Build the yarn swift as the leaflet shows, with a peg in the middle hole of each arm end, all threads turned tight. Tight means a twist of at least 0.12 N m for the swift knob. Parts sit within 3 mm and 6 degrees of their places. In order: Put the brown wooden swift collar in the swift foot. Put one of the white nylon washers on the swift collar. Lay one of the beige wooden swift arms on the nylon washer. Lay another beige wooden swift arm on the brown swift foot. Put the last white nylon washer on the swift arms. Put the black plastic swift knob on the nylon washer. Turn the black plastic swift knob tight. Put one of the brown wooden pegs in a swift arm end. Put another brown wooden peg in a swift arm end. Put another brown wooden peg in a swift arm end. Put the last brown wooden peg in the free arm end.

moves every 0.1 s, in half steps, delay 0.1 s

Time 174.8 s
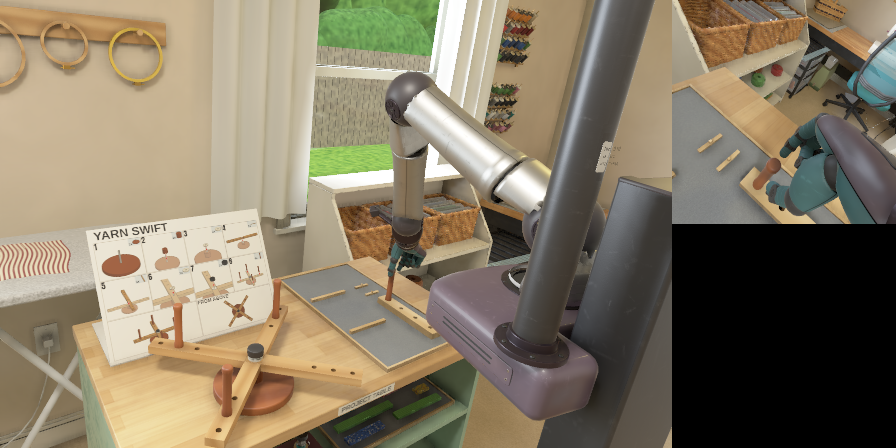C520 R558640559480597516560499580019t516523624i515571626m506543574r490540566l478539559e540517482

R495520505
hold
hold
hold
Rt500504501i500494500
hold
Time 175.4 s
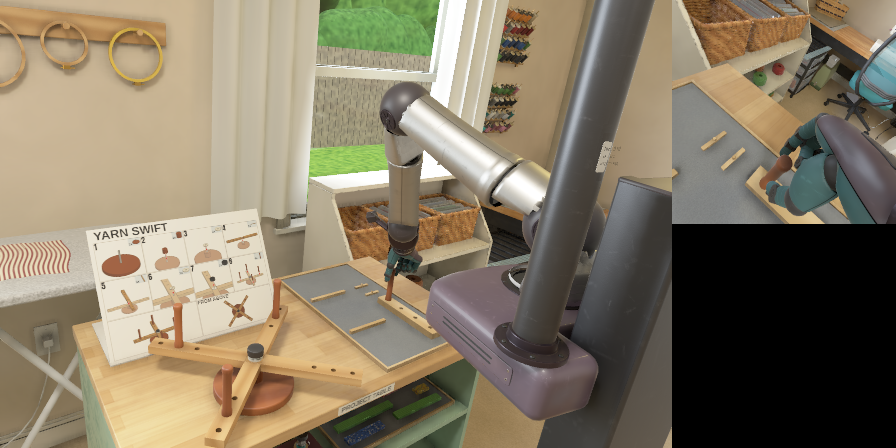C520 R557644560480597516560499580019t516523624i515571626m506543574r490540566l478539559e539521483

Rt500504500i500494500
Rt499506500i500494500
Rt499506500i500494500
Ri500494500
Rt500506500i501493500
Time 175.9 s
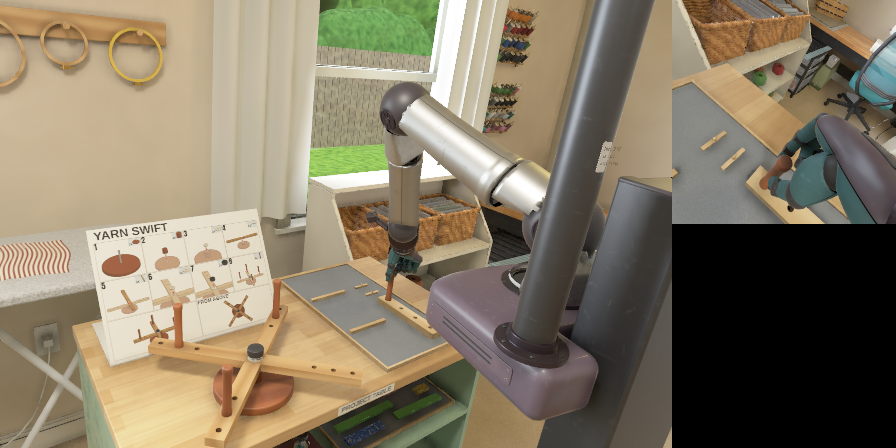C520 R557644560480597516560499580007t515530625i515562626m506543574r490540566l478539559e539521483

Rt500502499i500497499
Rt501508497i501493497m500500499
Rt501514495i502487495m500500497r500500497l501501498
Rt502517494i503484494l501501497
Rm500500497r500500497e514494510
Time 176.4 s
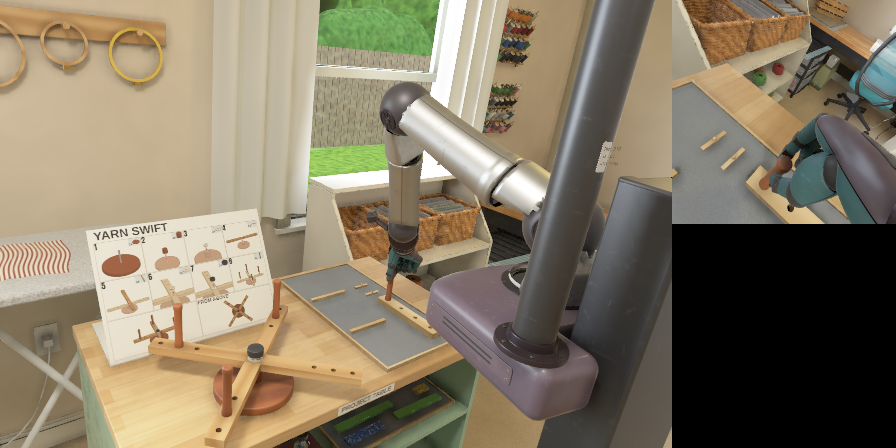C520 R557644560480597516560499580003t515533624i516559625m506543573r490540565l478539559e539521483

Rm500500497r500500497l501500498e525488517
Rm500500497l501500498e537482524
Rm500500497r500500497l500500498e546480529
Re557478534
Rm500500497r500501497l500500498e567480538
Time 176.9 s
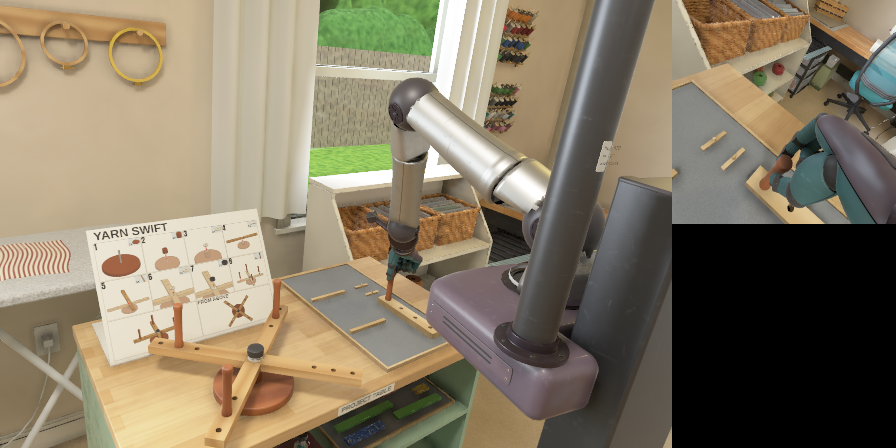C520 R557644560480597516560499580003t515533624i516559626m506543568r490540560l479540555e544518486

R502492499e568478534
R502474499t502515495m500500497r500501498l500501498e548470515
R502452499
R501426498
R501408496m500501499r499501499l500501499
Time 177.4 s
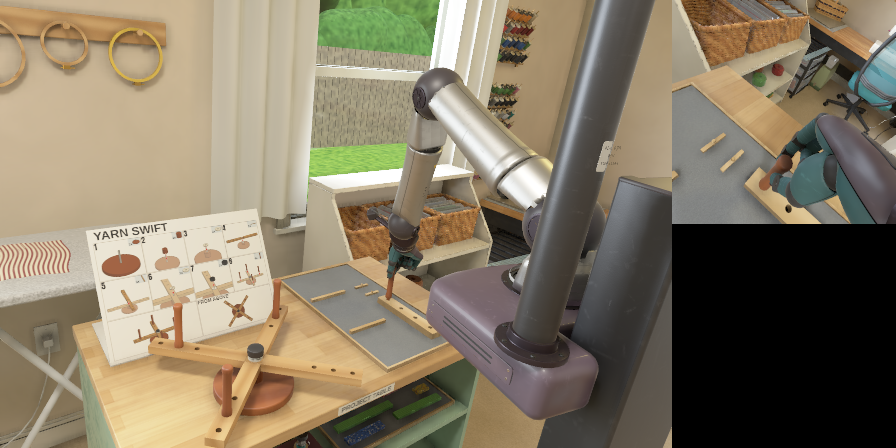C520 R557641560480597516560499580003t515533624i516559626m507544564r490541557l478540552e555512490

R498388491e516416446
R496374482e537404439
R492368467e551398433
R486374449e555400425
R477386428e550408418
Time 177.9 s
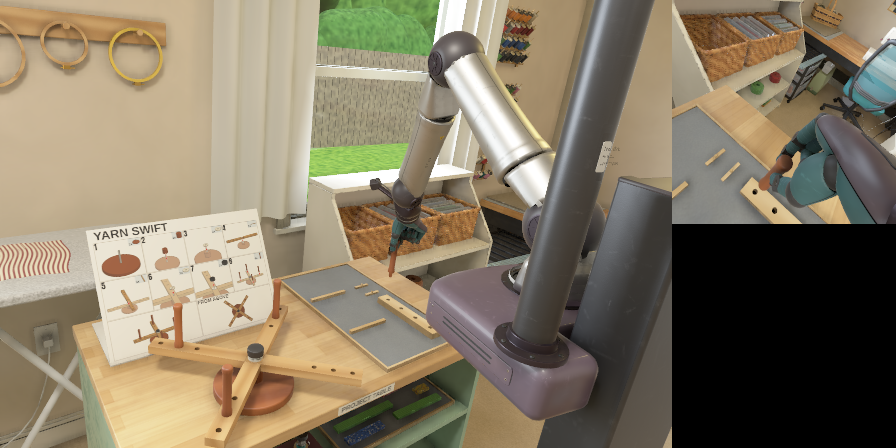C520 R556619558480597516560499580003t515533624i516559626m507545563r490542556l478541551e559495479

R470406408e539420415
R463434389e524436415
R460460376e510450420
R458486369e498466429
R456504367498502499500
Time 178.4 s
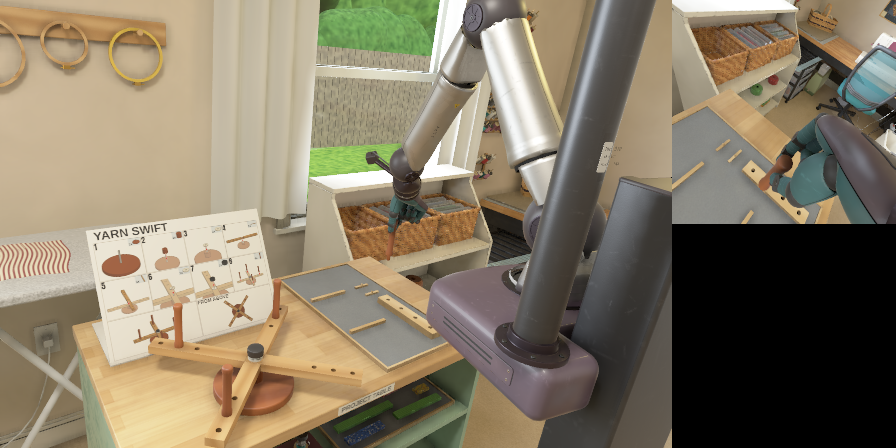C520 R549601540480597516560499580003t515533624i516559626m507545563r490542556l478541551e566479462

R456520367
R458530369
R458538369
R459540372
R460540370
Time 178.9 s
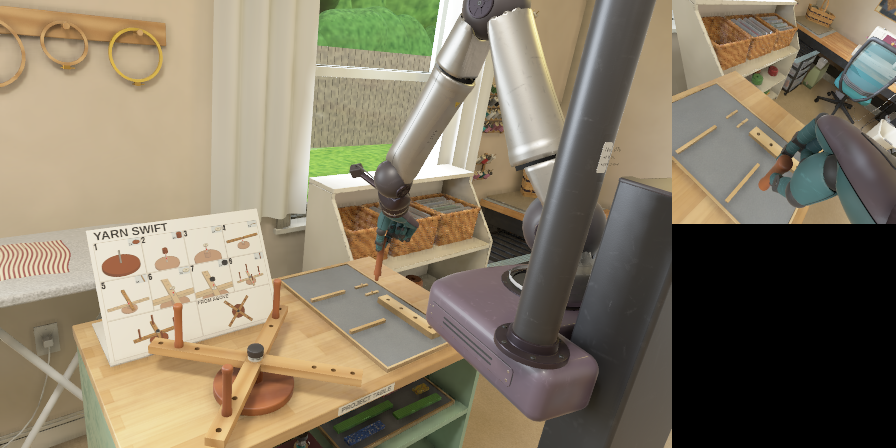C520 R540605513480597516560500580003t515533624i516559626m507545563r490542556l478541551e561477452

R459540372
R460540370
R459540372
R459540372
R461540372499502502500e435534456
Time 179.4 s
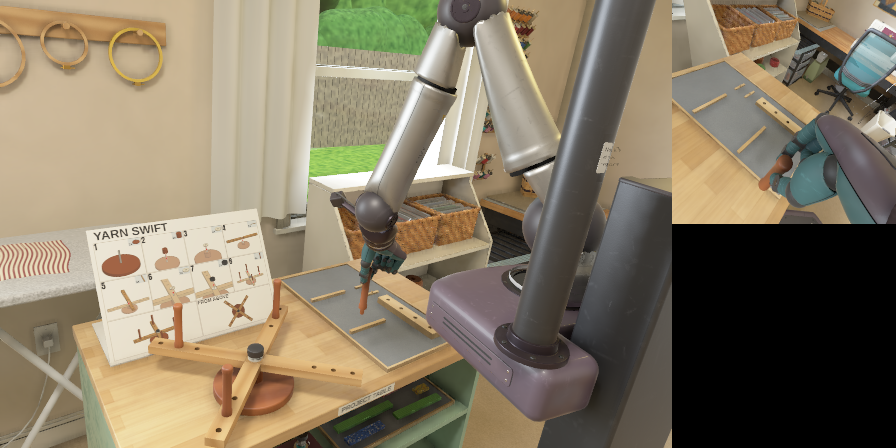C520 R530613486480597516560500580003t515533624i516559626m507545563r490542556l478541551e551480446

R462540376
R465536388
R472528410
R482520435
R490512460
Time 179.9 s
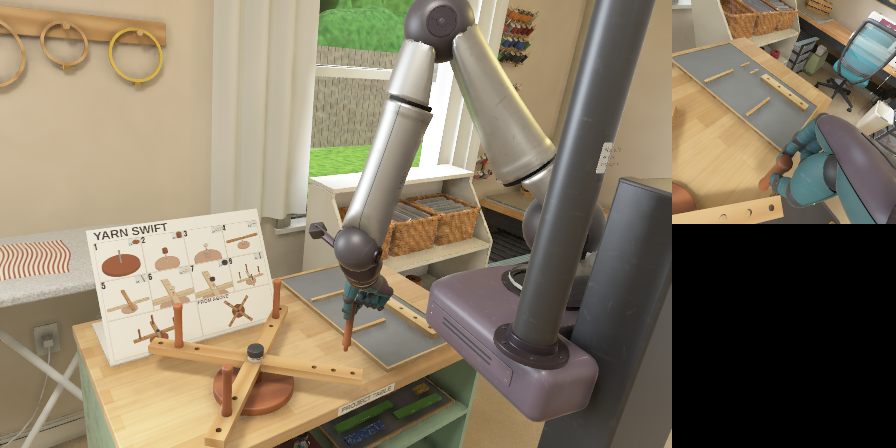C520 R522621463480597516561500579003t515533624i516559626m507545563r490542556l478541551e539487438

R495506478
hold
hold
hold
R488508497501500496500
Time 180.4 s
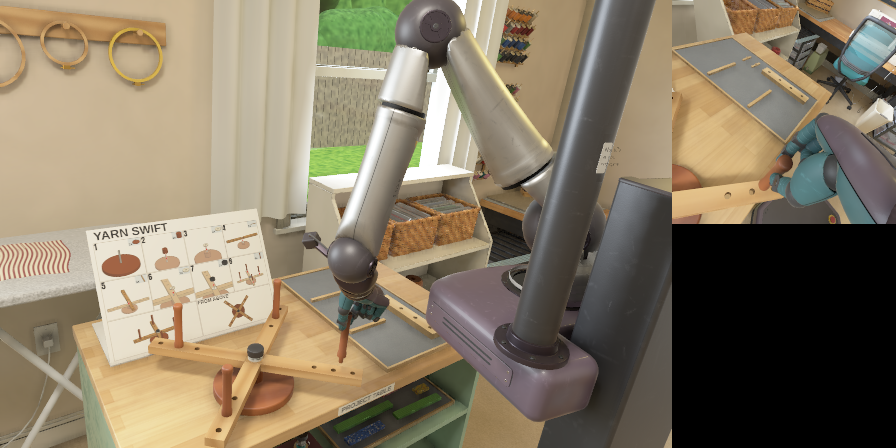C520 R520622458480597516561500579003t515533624i516559626m507545563r490542556l478541551e536489436

R476516496502500494500t503515496i502484494r500501499
R476522496
R486522498
R496520499
R500516500
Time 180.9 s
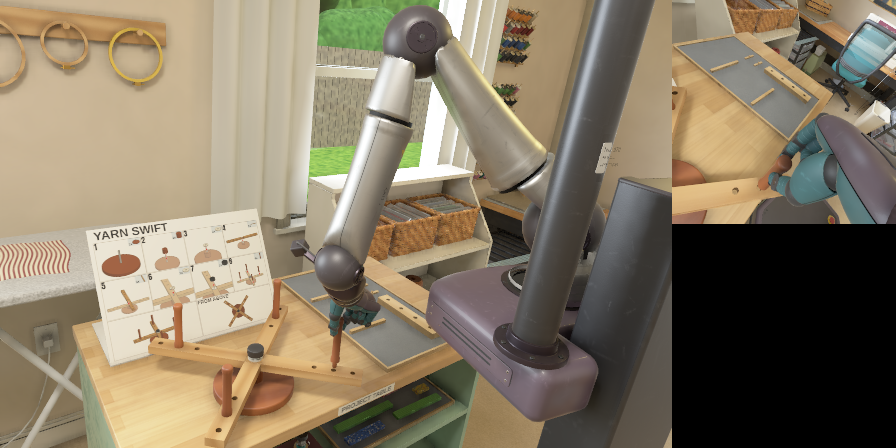C520 R517626457482597516561498579003t517533625i516559625m507545563r490543556l478542551e532493436

R498512499
R498510501
R498512499t500515495
R502514499
R504514499
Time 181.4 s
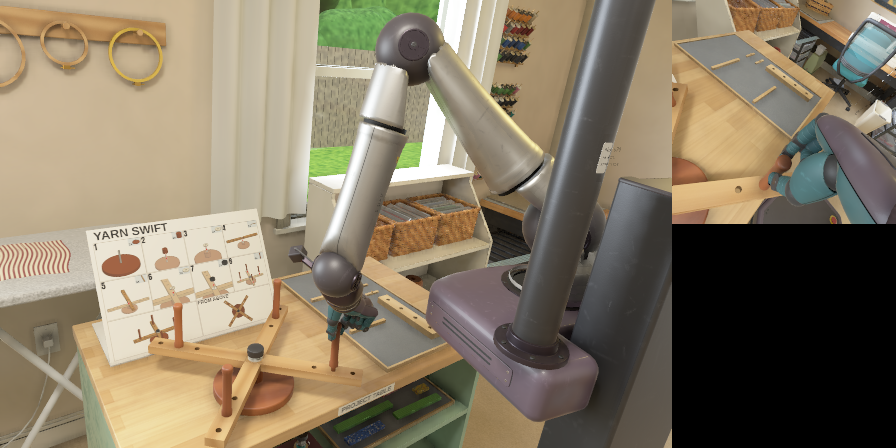C520 R516629457482597516561498579003t517533625i516559625m507545563r490543556l478542551e530495437

R504514499
R504510499
hold
hold
hold
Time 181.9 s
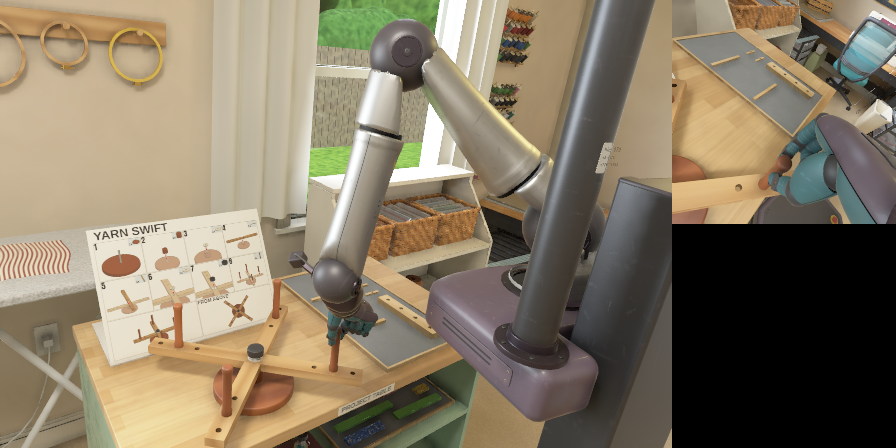C520 R516631457482597516561498579003t517533625i516559625m507545563r490543556l478542551e528497436

Rt499511497i502488496
Rt500504499i501496499
Rt500499500i500501500
Rt500497500i499503500
Rt500495500i499505500
Rt500484499i500517499m500500502r500498504l501498502
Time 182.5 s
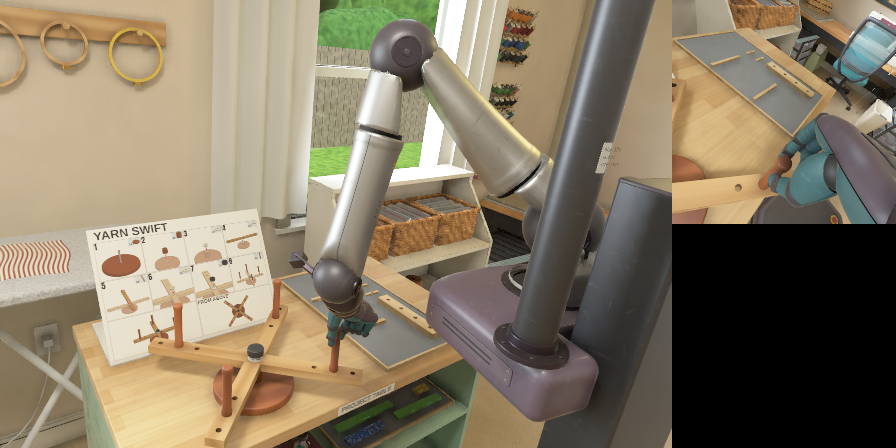C520 R516631457482597516561498579007t516531625i516561626m507545563r490543556l478542551e528497436

Rt499475500i499526500m500499507r500499503l501498506
Rt499478500i500522500m500500506r500498506l500500504
Rm500500506r500499504l500500502
Rm500500505l500500502
Rt500499500r500500502
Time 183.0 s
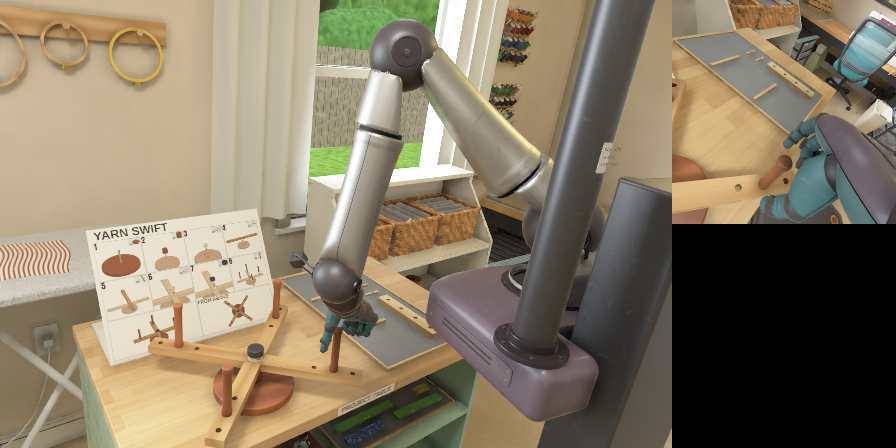C520 R516631457482597516561498579046t515505625i515588626m507544570r490540562l478540556e528497436

Rr500500502
R502494499r500500502l500500502
R502470499r500500502
R503444497502498501500r500500502l501500501
R505426481505494505500
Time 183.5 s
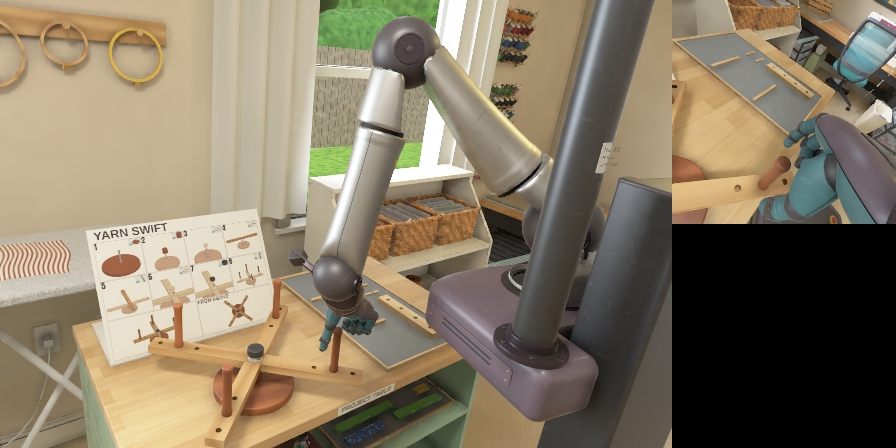C520 R516629457482597516561498579047t515504625i515589626m507544574r490540565l478540559e529496436

R510424461508488510500l501499501
R517438436511482520500e543450437
R522454417514476526500
R525468405517472531500
R526474401516470533500
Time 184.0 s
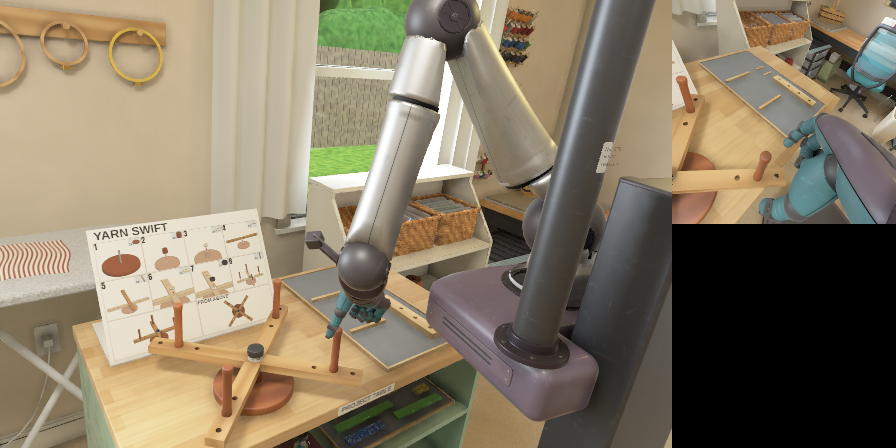C520 R518616447470593520552499585047t515504625i515589626m507544574r490540566l479539560e538486428

R525476403514470533500
R524478407510470532500
R523480419509474527500
R519484435507480522500
R513490460504488516500
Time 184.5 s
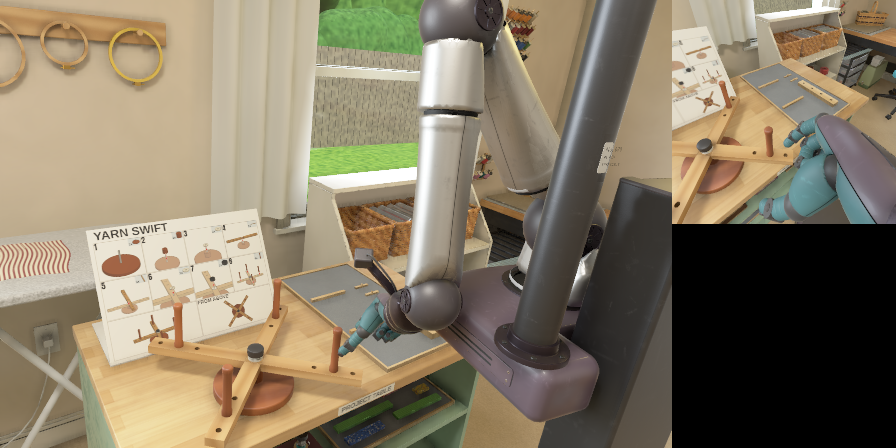C520 R522611428446582520534499594047t515504625i515589626m507544574r490540566l479539560e540485411

hold
R503498495
hold
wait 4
R499500502
hold
